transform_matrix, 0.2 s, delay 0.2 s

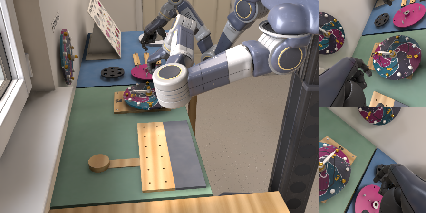R 450 -367 175, -9 -2 -100, 99 11 -9, 43, tips 15 7 119, 15 87 120, 6 44 74, -10 40 66, -21 39 60. L 403 -72 176, -7 5 -100, -81 58 9, 42, tips 15 -7 119, 15 -86 120, 6 -44 74, -10 -40 66, -21 -39 60. Base. Camera 358 1080 760, 4 -85 -52, -100 -5 -1
right matrix: -0.112 0.989 -0.093 0.450 0.994 0.111 -0.015 -0.367 -0.005 -0.094 -0.996 0.175; gripper: 0.043; thumb: 0.015 0.007 0.119; index: 0.015 0.087 0.120; middle: 0.006 0.044 0.074; ring: -0.010 0.040 0.066; little: -0.021 0.039 0.060
left matrix: -0.585 -0.808 -0.073 0.403 -0.811 0.582 0.052 -0.072 0.000 0.090 -0.996 0.176; gripper: 0.042; thumb: 0.015 -0.007 0.119; index: 0.015 -0.086 0.120; middle: 0.006 -0.044 0.074; ring: -0.010 -0.040 0.066; little: -0.021 -0.039 0.060
base: 0.000 0.000 0.000

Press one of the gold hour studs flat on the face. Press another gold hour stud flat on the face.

done
